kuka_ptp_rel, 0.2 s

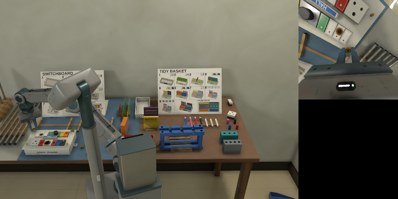R joints -31 49 29 56 -22 79 -144, 527 456 79, 0 0 -100, -33 94 0, 18. Torso joints 319. Base. Camera -884 161 1064, 81 -24 -54, -30 -95 -2

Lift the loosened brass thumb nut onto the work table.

PTP_REL {A1 -0.04, A2 -0.10, A3 0.04, A4 -0.34, A5 0.04, A6 0.42, A7 -0.07}
GRIP(0.4)
